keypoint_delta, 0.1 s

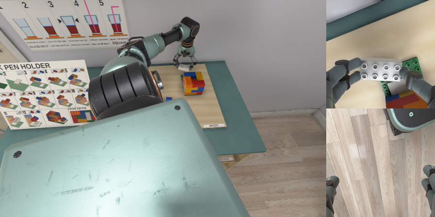R 296 844 -321, 0 100 0, 2 0 100, 126, tips 0 -75 146, 12 74 147, -12 74 147. L 123 585 703, 3 99 10, 94 0 -33, 57, tips 0 37 145, 12 -37 146, -12 -37 146. Base. Head 71 55. Camera 1453, 0 82 57, 100 0 0

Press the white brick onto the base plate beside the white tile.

R500500500500500500500500500i500500500m500500500 L526504478485499524505500476t500465489i500529493m500529493 B500500500
